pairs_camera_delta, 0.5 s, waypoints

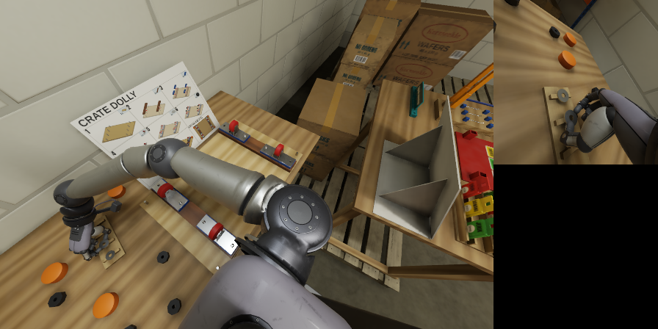R -448 250 521, 0 54 84, -19 83 -53, 11, tips 15 22 91, 15 54 92, 6 37 59, -8 34 52. Base. Head -54 57. Camera 595, 0 -54 -84

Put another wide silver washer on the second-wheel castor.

position x=+0 y=-14 z=-22 rotation rx=+0.0 ry=+0.0 rz=+0.0 grip=-11 thumb thumb_x=+0 thumb_y=+5 thumb_z=-2 index index_x=+0 index_y=-6 index_z=-3 middle middle_x=+0 middle_y=+0 middle_z=-4 ring ring_x=+0 ring_y=+0 ring_z=-3 | base forward=+0 left=+0 turn_left=+0.0 | head pan=+0.1 tilt=+0.0
